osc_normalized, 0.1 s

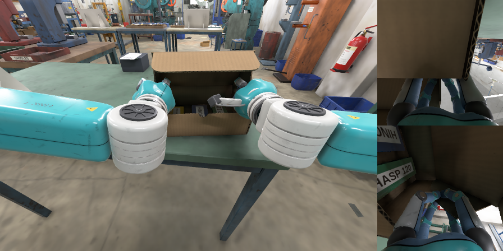R 505 -142 105, 98 -4 -18, 9 -74 66, 0, tips 0 -7 122, 8 0 123, 0 7 122, -7 0 123. L 498 76 107, 98 7 -17, -17 66 -73, 1, tips 0 7 122, 8 0 119, 0 -7 122, -8 0 119. Base. Head 0 40. Camera 162 0 268, 77 0 -64, 0 -100 0

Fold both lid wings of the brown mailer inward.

[0.000, -0.003, 0.000, -0.017, -0.002, 0.016, 1.00, 0.000, -0.066, 0.044, 0.103, 0.000, 0.084, 0.000, 0.100, 0.088, -0.106, 0.000, 0.091, 0.000, 0.000, 0.000, 0.000, 0.000, 0.000, 1.00, 0.000, 0.007, 0.001, 0.004, -0.003, 0.008, 0.000, 0.000, 0.000, 0.000, 0.000, 0.000, 0.000, 0.000, 0.000, 0.000, 0.000]
